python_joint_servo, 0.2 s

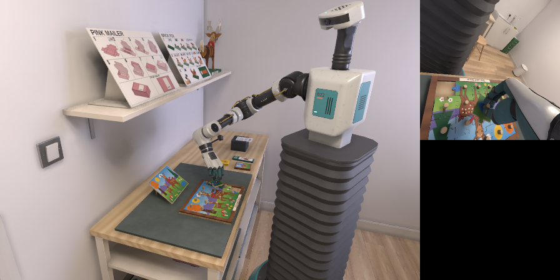R joints -14 59 107 92 -73 -76, 302 -363 116, 0 0 -100, 11 99 0, 4, tips 15 38 124, 24 57 126, 6 57 125, -10 42 59, -22 40 53. Torso joints 431. Base. Camera 1061 451 742, -62 -70 -36, -75 66 1
arm.servo_j([-0.248, 1.038, 1.870, 1.613, -1.274, -1.327])
arm.gripper.move(0.004)
arm.move_thumb(0.015, 0.038, 0.124)
arm.move_index(0.024, 0.057, 0.126)
arm.move_middle(0.006, 0.057, 0.125)
arm.move_ring(-0.010, 0.042, 0.059)
arm.move_little(-0.022, 0.040, 0.053)
torso.move(0.431)
base.move(0.000, 0.000, 0.000)

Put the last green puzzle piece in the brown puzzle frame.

arm.servo_j([-0.314, 1.043, 1.972, 1.610, -1.455, -1.578])
arm.gripper.move(0.000)
arm.move_thumb(0.016, 0.045, 0.123)
arm.move_index(0.023, 0.055, 0.125)
arm.move_middle(0.006, 0.054, 0.124)
arm.move_ring(-0.011, 0.042, 0.059)
arm.move_little(-0.021, 0.040, 0.054)
